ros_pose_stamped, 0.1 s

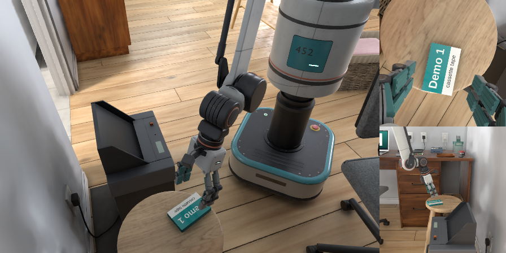R 691 -173 541, 28 -12 -95, -44 -90 -1, 92. Camera 1101 19 1181, -67 -33 -67, -43 90 -1
pose: {position: {x: 0.6912, y: -0.1732, z: 0.5413}, orientation: {x: 0.962, y: -0.222, z: 0.153, w: 0.029}}
gripper: {position: 0.0919}

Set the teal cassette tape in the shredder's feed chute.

pose: {position: {x: 0.6904, y: -0.1730, z: 0.5368}, orientation: {x: 0.964, y: -0.215, z: 0.152, w: 0.034}}
